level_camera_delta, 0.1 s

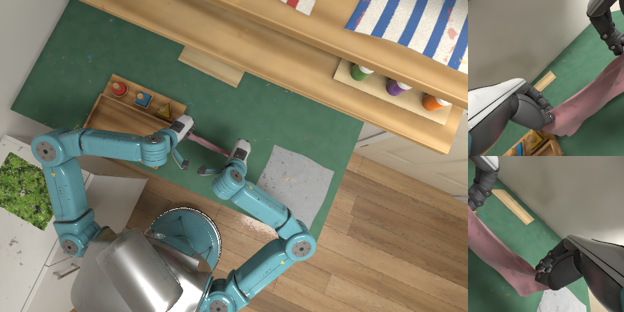R 19 920 109, 0 100 0, 43 0 90, 0, tips 15 32 124, 24 45 124, 4 48 124. L -152 921 185, 0 100 1, -43 1 -90, 0, tips 16 -40 123, 21 -55 125, 4 -54 125. Base. Camera 1932, 0 99 11, 100 0 0

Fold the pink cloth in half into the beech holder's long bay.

R501460501500500500500t502517495i496491496m500496498 L500459500499500500500t501486494i500511496m500505498 B500500500
